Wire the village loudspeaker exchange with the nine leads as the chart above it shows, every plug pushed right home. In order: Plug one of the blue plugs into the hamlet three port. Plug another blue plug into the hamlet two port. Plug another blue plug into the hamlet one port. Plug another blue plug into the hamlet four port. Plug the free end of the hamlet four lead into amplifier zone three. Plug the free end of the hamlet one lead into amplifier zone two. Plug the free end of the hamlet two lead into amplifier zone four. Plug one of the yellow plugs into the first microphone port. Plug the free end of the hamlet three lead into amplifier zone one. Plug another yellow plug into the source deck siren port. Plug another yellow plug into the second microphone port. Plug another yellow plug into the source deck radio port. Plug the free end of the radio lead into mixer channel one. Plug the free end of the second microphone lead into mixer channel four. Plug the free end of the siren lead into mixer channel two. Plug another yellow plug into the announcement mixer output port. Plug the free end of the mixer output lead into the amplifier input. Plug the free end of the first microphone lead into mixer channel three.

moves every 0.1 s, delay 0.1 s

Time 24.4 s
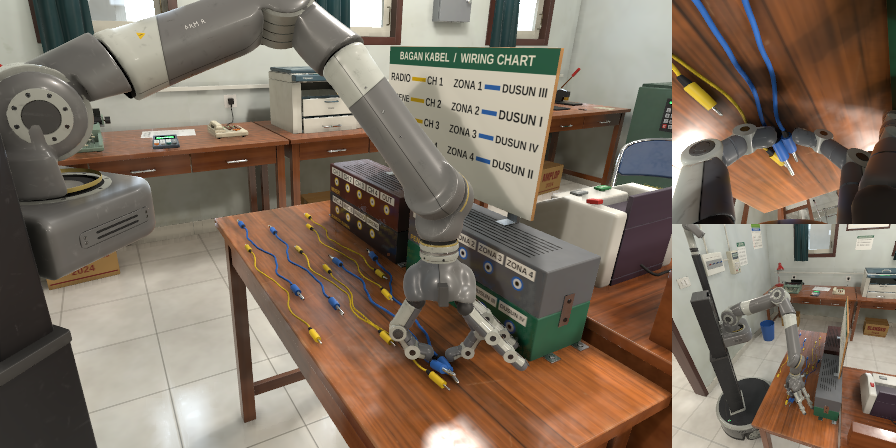C522 R544623403506599485599493489018t500479656i530624657m500520660r470622659e478487451

Rm500495500
Rt500502502m500495500
Rt500498501m500499500
Rt500501500i500499501m500496498r500502498
Rt500504498i500493506m500491495r500499501
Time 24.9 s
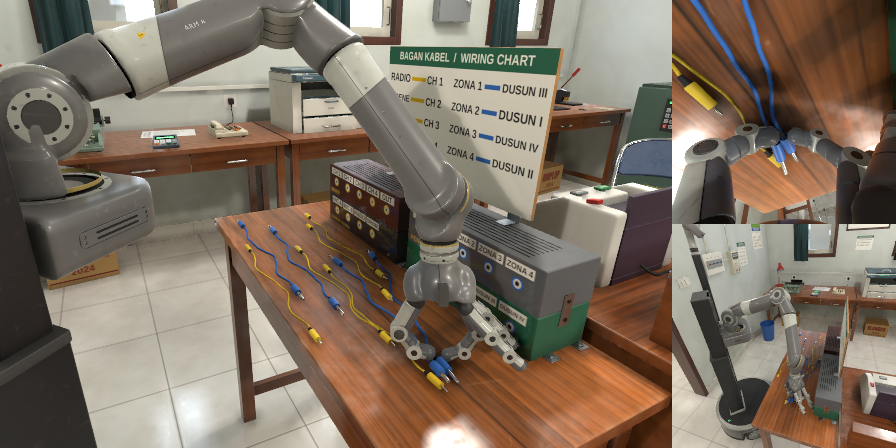C522 R544623403505599485599493489010t500482657i530624657m500515661r470621660e478488451

Rt500507497i500493506m500486492r500495504
R500503500t500508497i500492506m500487493r500493506
Rt500507498i500492506m500489495r500492506
R500501500t500507498i500492506r500492506
R499498499i500492505r500493505
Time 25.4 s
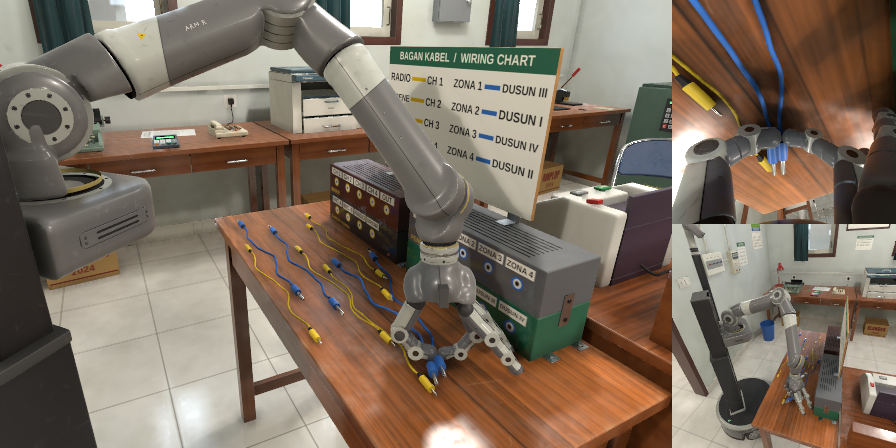C522 R544623403505599485599493489000t500485655i530614665m500508657r470613666e478488451

R498494499500499500500t500508498i500492505m500490495r500494504
R497491498500498500500i500492505m500489494r500498501
R494487498500496500500t500505499i500492505m500492497r500498501
R485474495501490500500t500503499i500492505m500495498r500497502e487471495
R476461493501483500500t500504499m500494498r500496502e479453488
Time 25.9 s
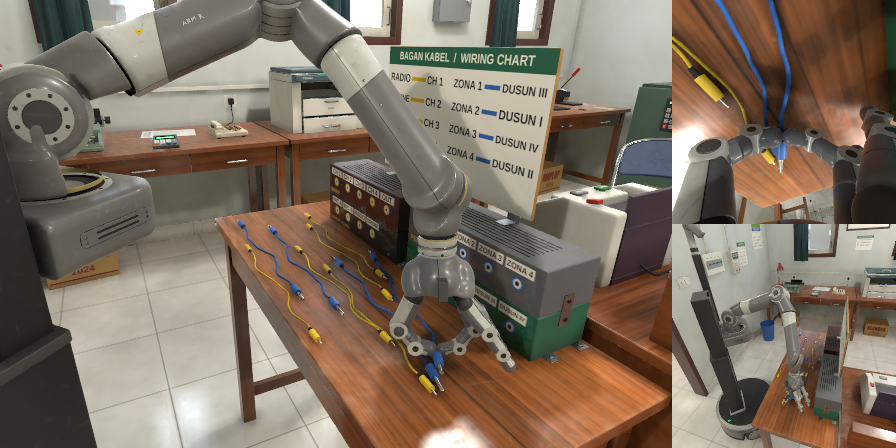C522 R542618402506599486600493495000t500486657i530603673m500509659r470607671e475479450

R469456492501478500500t500505498m500492496
R467457491501475500500t500507497i500499500m500490495
R467458492501472500500t500508496m500488493r500497501
R467458494501471501500m500487492r500496502
R468459497501471501500t500509495i500498501m500486492r500495502
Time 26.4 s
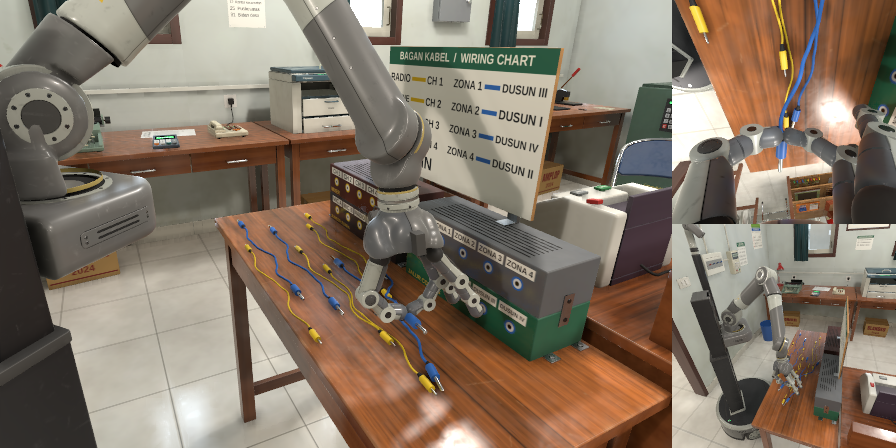C522 R527597399513599492593491535000t500486658i530598675m500509660r470602673e461454437

R470461500501471501500i500497501r500495502
R478468505501471501500
R487478509501471502500i500498501r500497501
R501495514501471502500
R515511517501471502500
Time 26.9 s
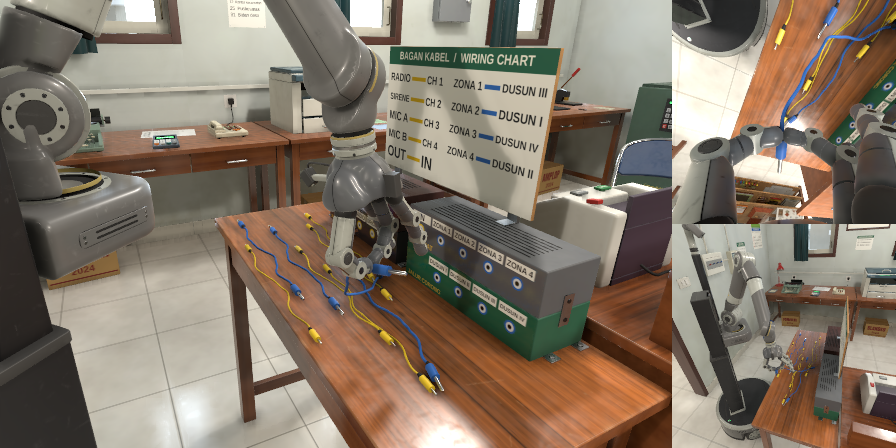C522 R513578401514599503555490583000t500487658i530595676m500508660r470595676e442435419

R527525518501471502500e537520501
R534533517501471501500e546528501
R537537516501471501500
R538539514501471501500
R538539514502471500500
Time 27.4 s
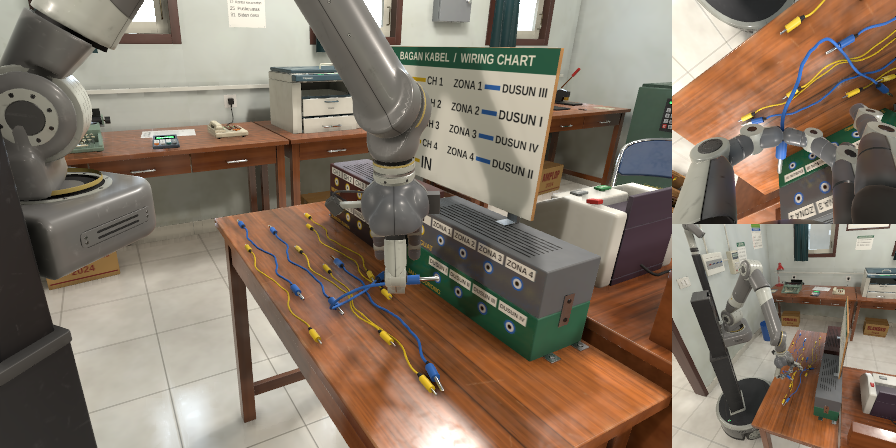C522 R527591410508599509508490599000t500487658i530595677m500508660r470595676e460447419

R539539514502472500500
R535535513501477500500
R530530513501482500500
R522521510500488499500
R515513506500494499500
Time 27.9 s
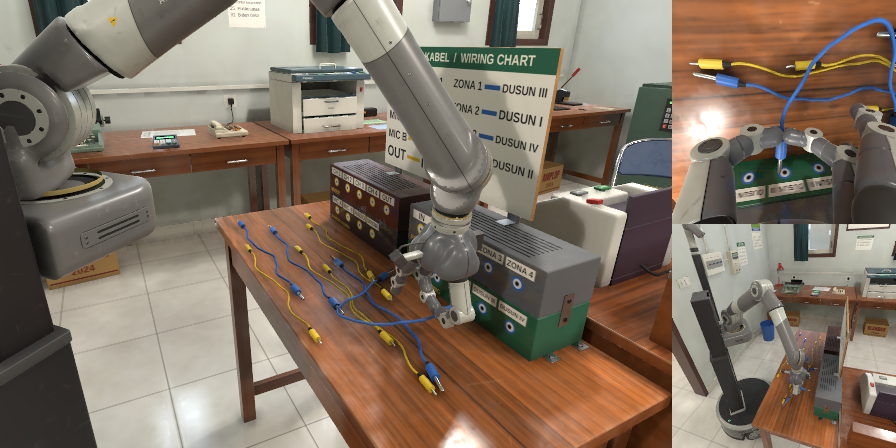C522 R548612418499599513460487591000t500487658i530595677m500508660r470595676e483471416

R508506504500497499500
R503503502t500507496i500499500m500489494r500499501
Rt500504498m500493497
R500500500501500499500
hold
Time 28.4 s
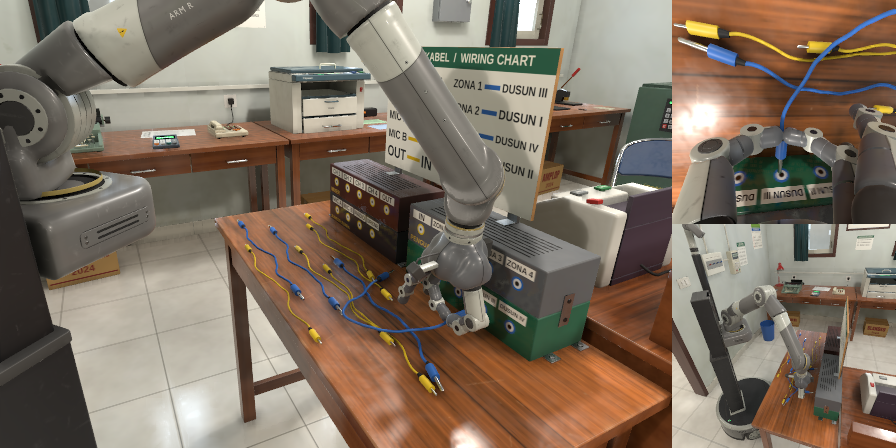C522 R551615419499599513456488589000t500487658i530594677m500508660r470594676e485474417

R500500499500500500500m500493496
hold
hold
R504499503498497505500
R508498505495495509500
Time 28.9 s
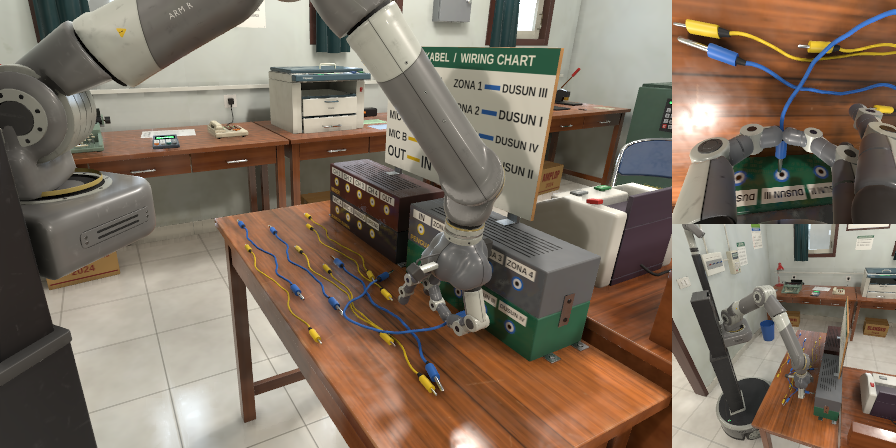C522 R551615419499599513455488589000t500486658i530594677m500508660r470594677e485475417

R508499505496496506500t500505497i500501500r500501499
R505500503t500506497m500491495
R504499501t500505497m500493496
R504500503
R505500503
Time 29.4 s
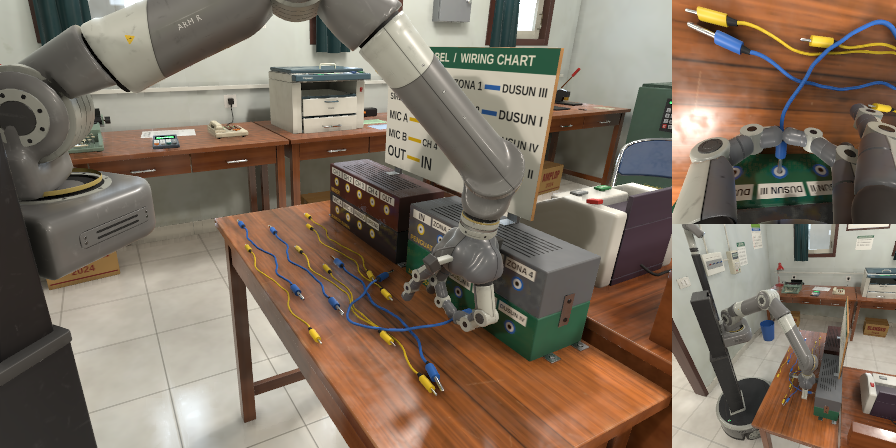C522 R554614421491599509452488587000t500486658i530595677m500508660r470595676e487480420

R505499503
R505499503501499498500
R505500503502498496500
R506499504504497494500
R507498505505496492500t500506497m500491495
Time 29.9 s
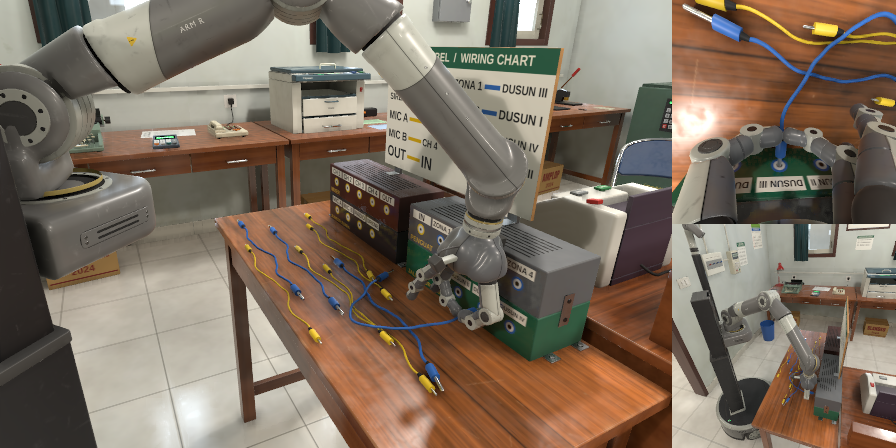C522 R557615422493599510451488586000t500486658i530595677m500508660r470595676e488480420

R508498505504496493500t500507496m500490494
R508497505502497496500t500508495m500489493e499498499
R510497506501499498500t500509495m500487493
R511498507t500510494m500486491
R511498507m500485491
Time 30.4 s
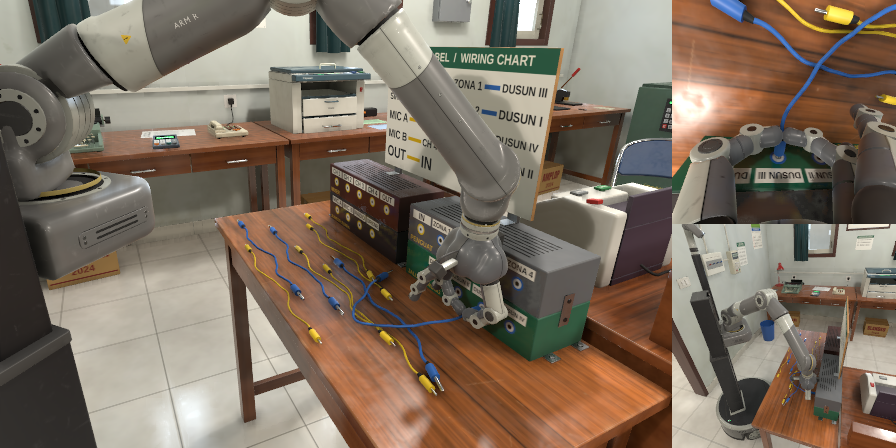C522 R560615424501599515446488583000t500486659i530595677m500508660r470595676e487479417

R510497506
hold
R507498505
R503498503
R500499502
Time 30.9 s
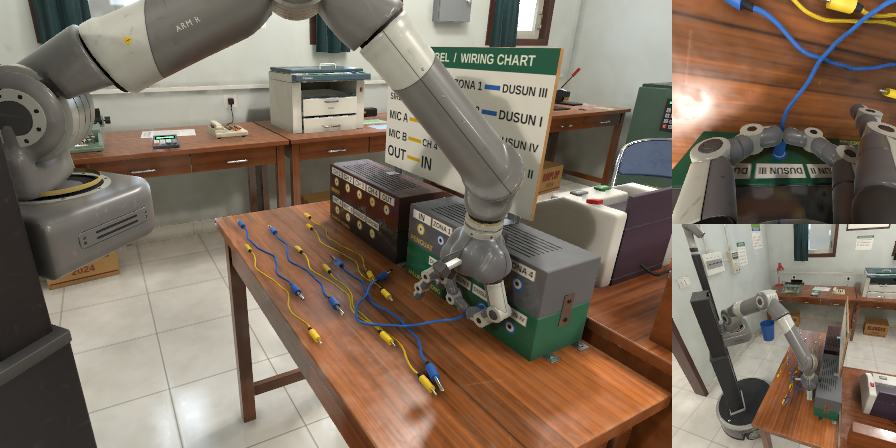C522 R561615425501599515446488583000t500486659i530595677m500509660r470595676e488479417

R500499501
hold
hold
Rt500509494i500503498m500487492r500503499
Rt500502497i500514492m500497496r500513493
Rt500494499i500520489m500508499r500521488
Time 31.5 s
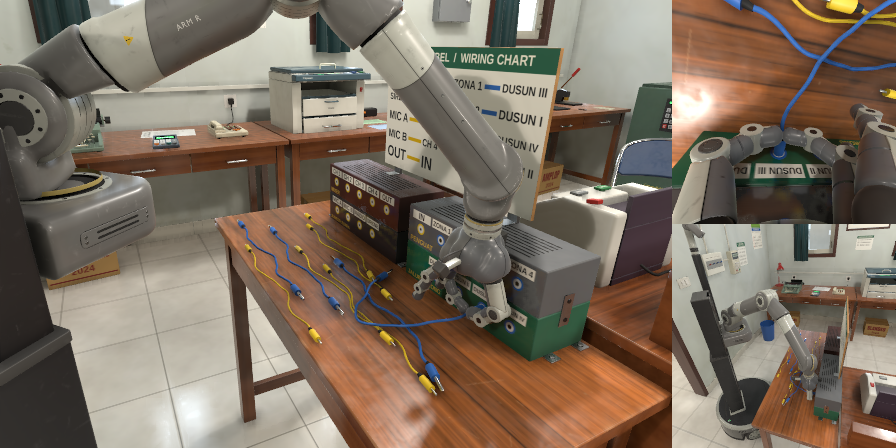C522 R561615425502599515446488583000t500486659i530595676m500508661r470595676e487479417

Rt500492500i500522487m500512500r500526483
R500499501t500491500i500517488m500513501
Rt500492501i500508493m500507501r500511491
Rt500495500i500505496
Rt500499500i500504496
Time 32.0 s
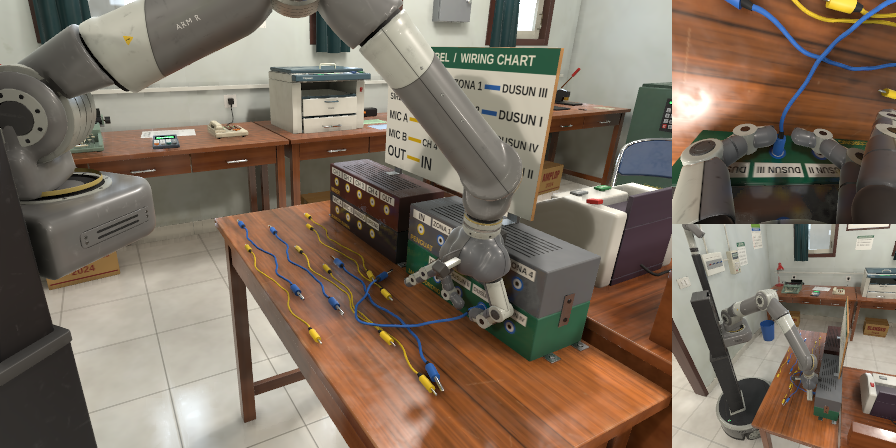C522 R561614425502599515445488583020t500477658i530621660m500520660r470624658e487479417

R497496499t500501500
R493490497500501500500
R487482493500504500500
R482477490500508500500
R477473488500514500500
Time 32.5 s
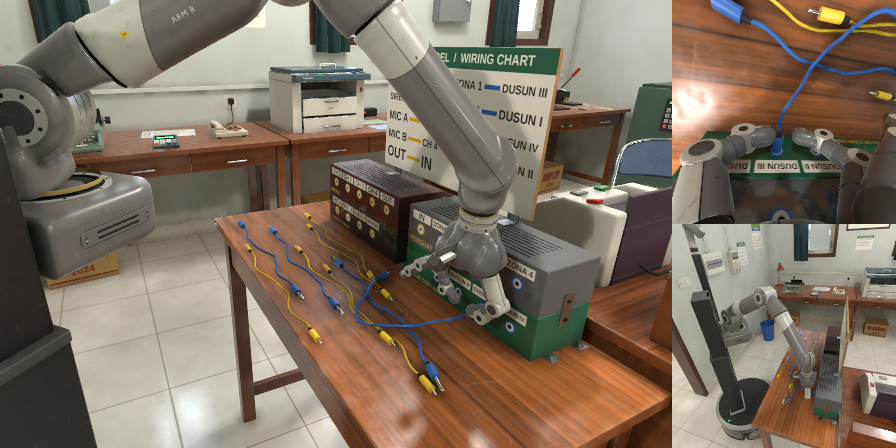C522 R557609423503599515449488585020t500477658i530624657m500520660r470625657e482470416

R471470486500522500500
R472472485500528500500
R477479485499530500500e475475512
R482487486499530501500e480484516
R486493488499530501500
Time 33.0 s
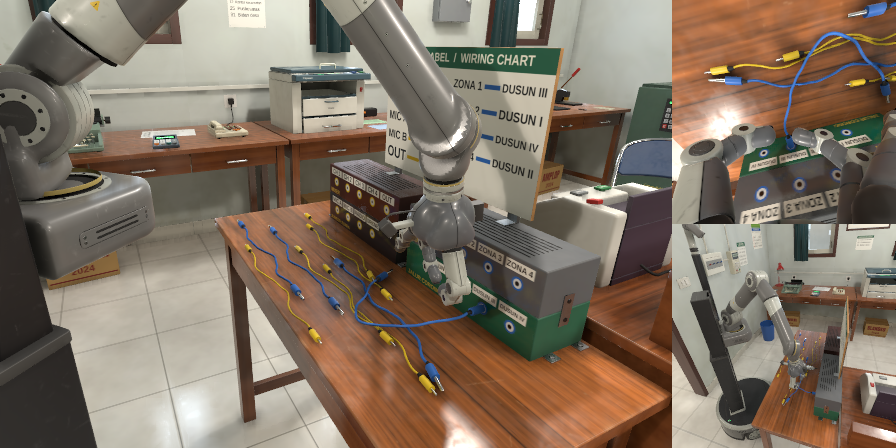C522 R543595415511599512494489599020t500477658i530625657m500520660r470625657e468454420

R488496487499530500500
R491499487499530500500
R493503488499530500500
R495506489498530500500
R497508490498530500500
